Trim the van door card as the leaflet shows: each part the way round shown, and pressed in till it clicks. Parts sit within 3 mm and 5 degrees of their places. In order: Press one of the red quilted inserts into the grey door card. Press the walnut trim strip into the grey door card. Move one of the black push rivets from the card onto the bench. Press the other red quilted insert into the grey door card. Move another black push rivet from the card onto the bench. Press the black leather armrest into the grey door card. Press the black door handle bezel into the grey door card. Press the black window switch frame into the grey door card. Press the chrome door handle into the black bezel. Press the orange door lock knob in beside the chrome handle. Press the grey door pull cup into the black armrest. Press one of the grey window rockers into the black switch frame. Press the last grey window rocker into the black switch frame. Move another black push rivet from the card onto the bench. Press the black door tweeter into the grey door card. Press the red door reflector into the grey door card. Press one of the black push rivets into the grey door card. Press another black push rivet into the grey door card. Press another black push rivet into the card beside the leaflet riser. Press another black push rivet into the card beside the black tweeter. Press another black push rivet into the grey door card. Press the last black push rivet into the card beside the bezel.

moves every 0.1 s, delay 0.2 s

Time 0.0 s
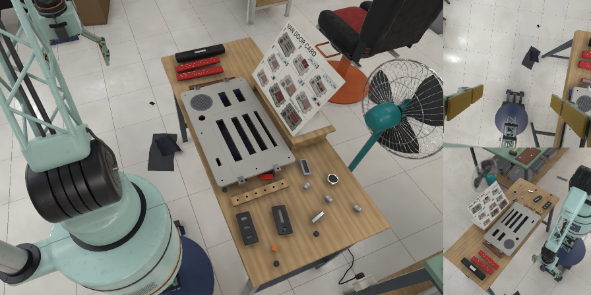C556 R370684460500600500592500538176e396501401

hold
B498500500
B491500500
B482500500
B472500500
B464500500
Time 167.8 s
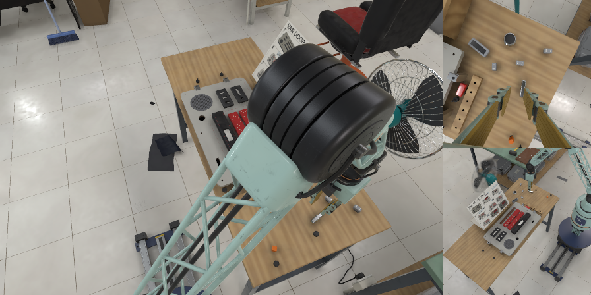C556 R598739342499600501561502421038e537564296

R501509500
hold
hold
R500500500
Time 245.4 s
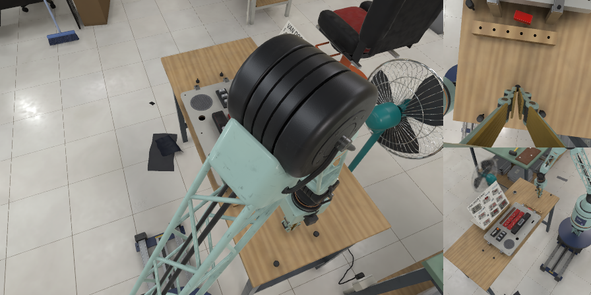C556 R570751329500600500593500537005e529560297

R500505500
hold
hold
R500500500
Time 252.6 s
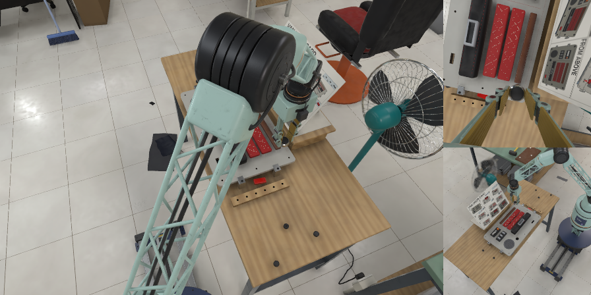C556 R565726413502600499588499547046e514572332

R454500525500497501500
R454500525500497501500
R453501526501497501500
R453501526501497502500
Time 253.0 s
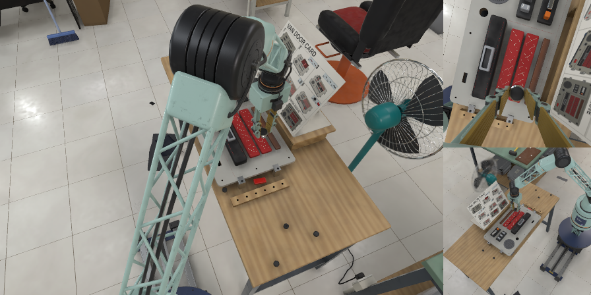C556 R544726424502600499586499551046e504572337

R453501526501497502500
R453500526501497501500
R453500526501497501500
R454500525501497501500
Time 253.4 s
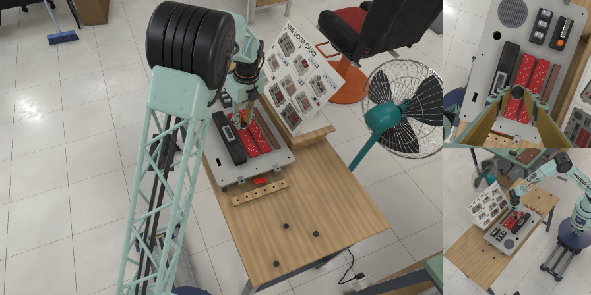C556 R523726435502600499584499554035e493574343

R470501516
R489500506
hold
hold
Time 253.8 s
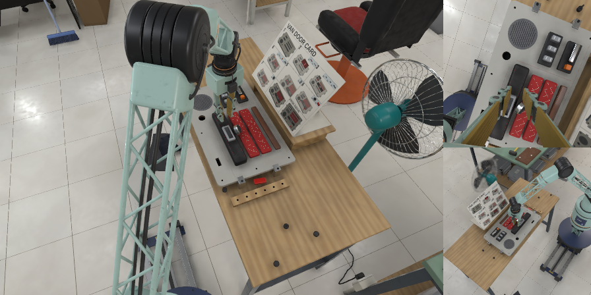C556 R510726442502600499582499557035e486576348

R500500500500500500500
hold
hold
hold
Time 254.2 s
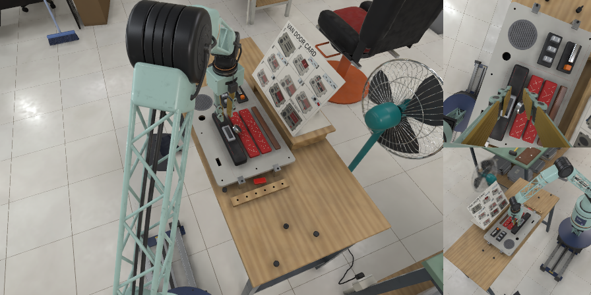C556 R510726442502600499582499557035e486575347

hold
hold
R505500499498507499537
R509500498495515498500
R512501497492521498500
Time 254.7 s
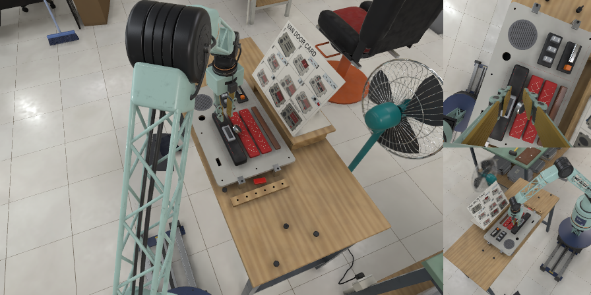C556 R510726442502600499583499556035e486576348

R513500497491525497500
R513501496490527497500
R512501497489528498500
R512501497488528499500
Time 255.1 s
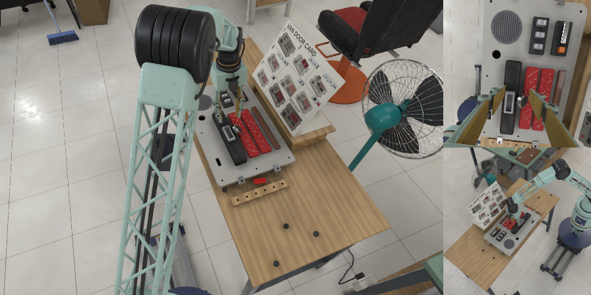C556 R516726440503599487597500525072e489582354

R511501497488527500500
R510501497489527502500
R511501497489528503500
R511501497489528504500
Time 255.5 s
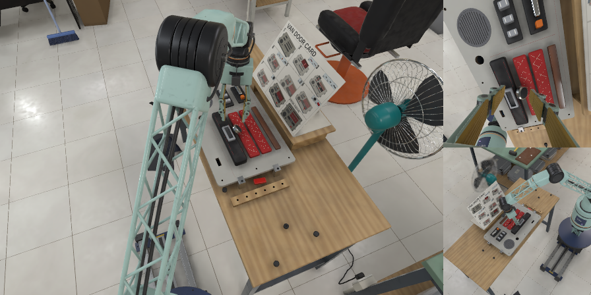C556 R521726439495596472599500483072e497593363

R510502497490528506500
R510502496491528507500
R511502496491528508500
R512503497492528509500
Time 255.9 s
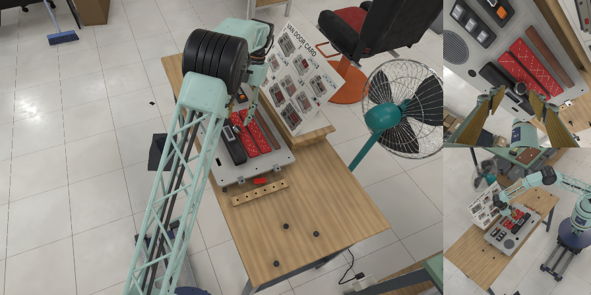C556 R525726438476590464582500443072e509604367

R512504498494528510500
R512504497495526509500
R511505497497522508500
R508508498498514506500
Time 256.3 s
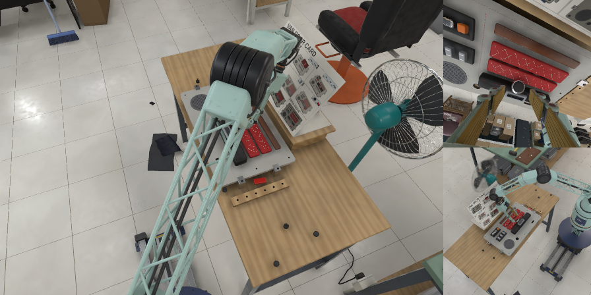C556 R530727437452582470553499415072e524610365

R506509499500507504500
R503507500
hold
hold
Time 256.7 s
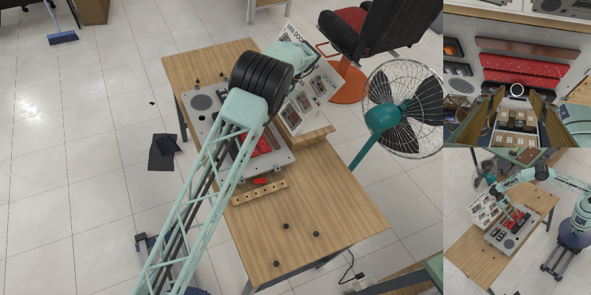C556 R533731436441578477536500407072e531613363

hold
R497505499
R493509498
R491512497
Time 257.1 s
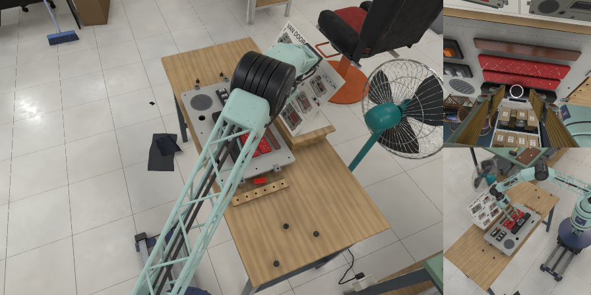C556 R534731436441578478536501407072e531612363

R492511497
R494509498
R495506498
R496504498
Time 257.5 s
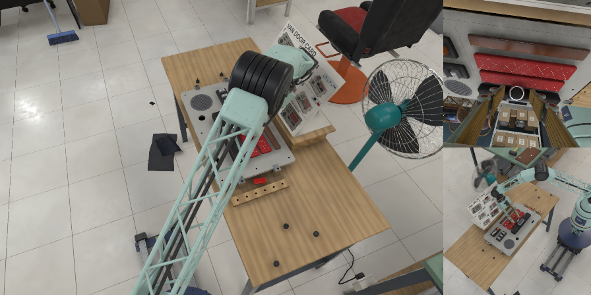C556 R530736435441578477536501407072e529613364

R498503499
hold
hold
R499500500500501500463
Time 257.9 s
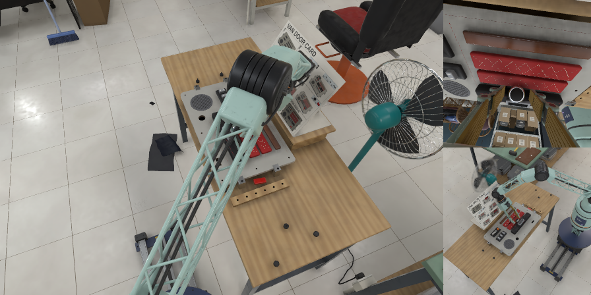C556 R529738434441578478536501407072e529612364

hold
hold
hold
hold
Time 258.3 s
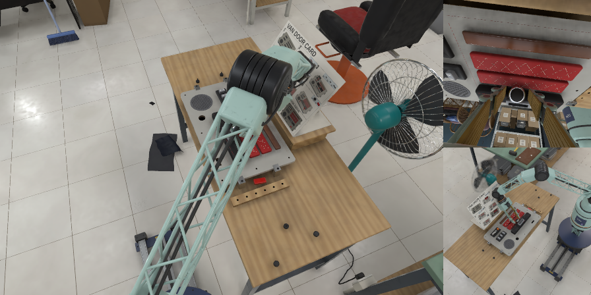C556 R529738434441578478535501407047e529612364

hold
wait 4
R502497500
R505493501
R507488503
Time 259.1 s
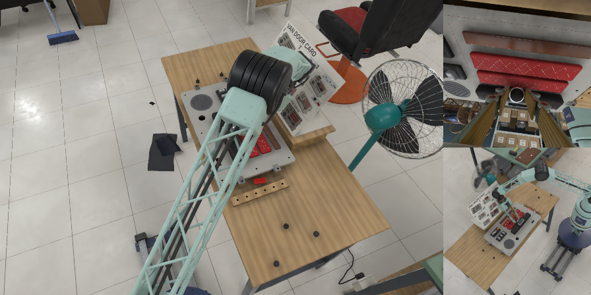C556 R529738434441578478536501407046e529612364

R506483504
R495478506501499497500
R482475509502499493500
R469481514504500487500
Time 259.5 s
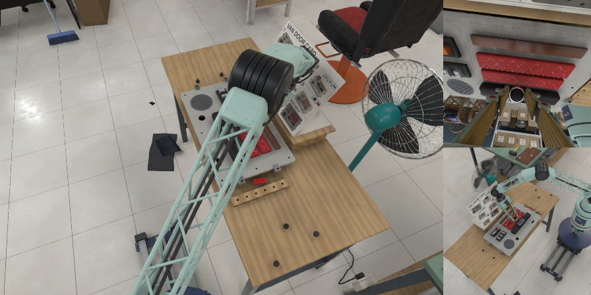C556 R530731436442579479536501407046e528609362

R464491517506500483500
R463496517507499481500
R466498516508499480500
R467499516508500481500
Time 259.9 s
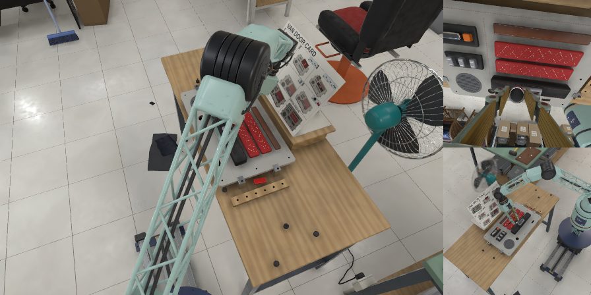C556 R516726442460590484536500407046e509594359

R468499515508500481500
R467500515508500481500
R466501515508500480500
R463505517508499480500
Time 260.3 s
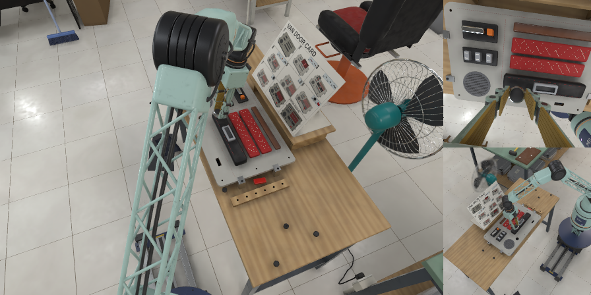C556 R502726449487599494536500407046e489582354

R462510517508499482500
R469521514506499487500
R480530510503500493500
R491530505502500498500
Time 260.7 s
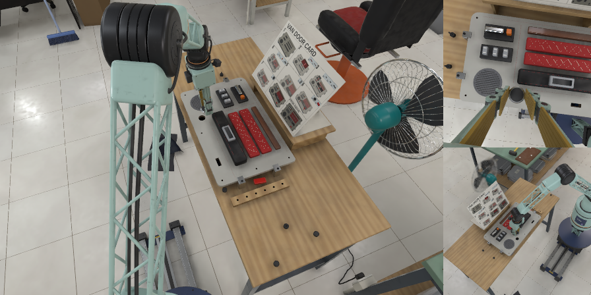C556 R486730455512599504537500407046e470580355

R497520501501500500500
R501510499
R501504500
hold
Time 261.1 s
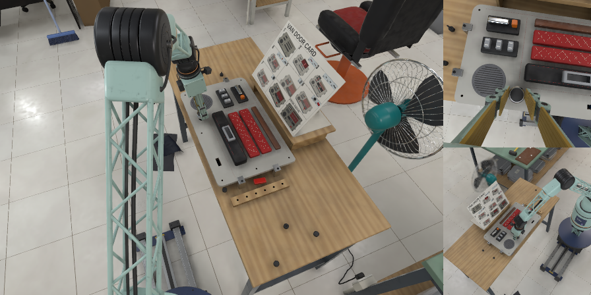C556 R484740457514599506537500407046e467584359

hold
hold
R499501500
R499503500500499500500
R499505499
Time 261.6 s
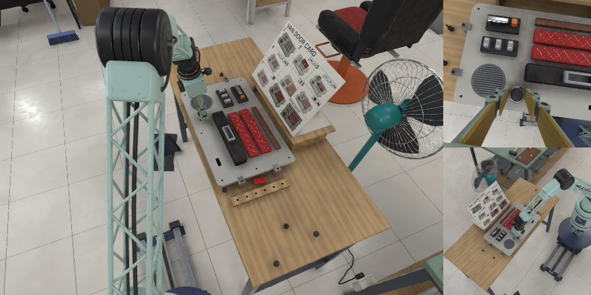C556 R484740457514599506537500407046e467584359

R500505499
R500505500
R500505500
R500506500
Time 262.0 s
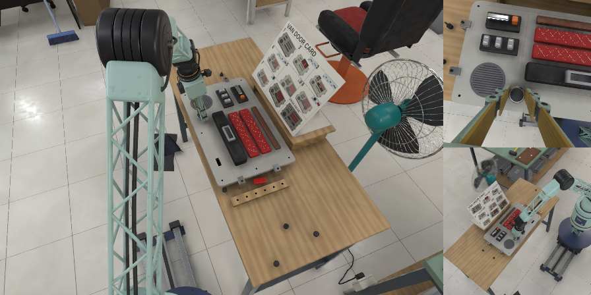C556 R484742457514599506538500407046e467585360

R500505500
hold
hold
R500500500500500500500
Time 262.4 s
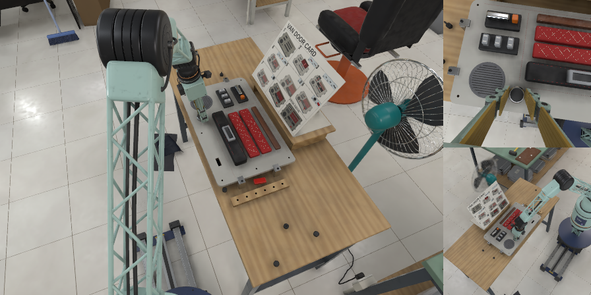C556 R484743457514599507538501407046e467585360

hold
hold
hold
hold
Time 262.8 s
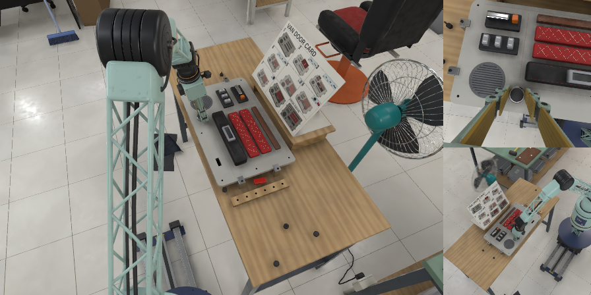C556 R484744457514599507538501407046e467585360

hold
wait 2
R501502500499500500515
R501501500499500500511
R501490500
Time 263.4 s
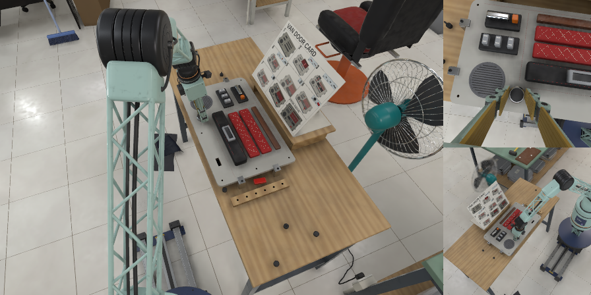C556 R484744457514599507538501407046e467585360

R503476497499500500515
R512467485499495501500
R523470471499488501500
R530480462499482502500
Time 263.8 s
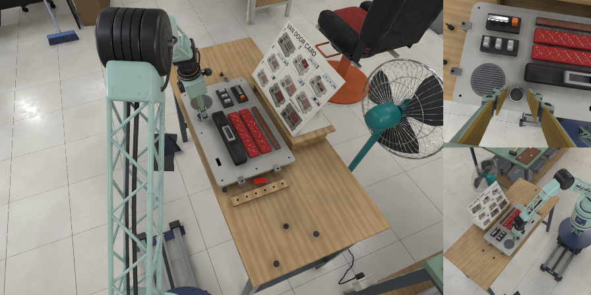C556 R485737456514599506539500408057e469580355

R533490458498479502500
R535497456497477502500
R535499455497475502500
R535500457497474502500
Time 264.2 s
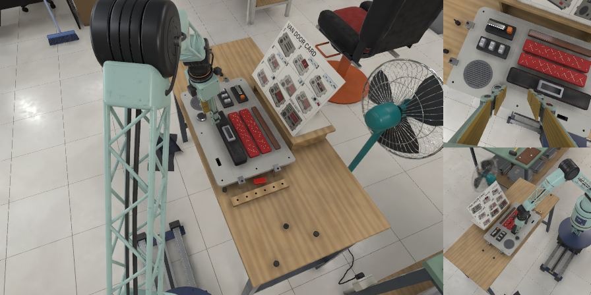C556 R498730439510599509563501422062e478569341

R534500458496474501500
R533500458496474501500
R533500458496473501500
R534500457495473500500
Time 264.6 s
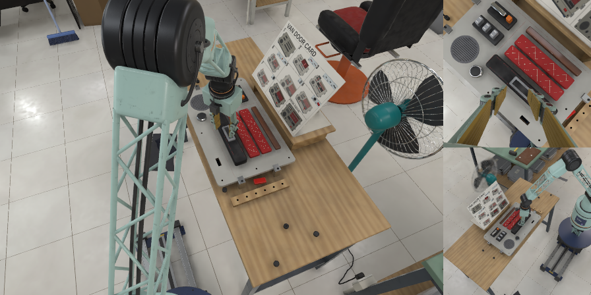C556 R513729420504600509588501453062e488563330

R534500457495473500500
R535501456495474499500
R535502456496475499500
R534507456496476499500
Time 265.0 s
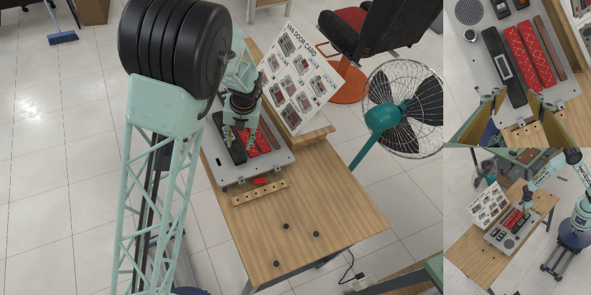C556 R530729399499600505600501498062e497559321

R534511457496479498500
R528520466496484498500
R521526474496490498500
R512527486497495498500
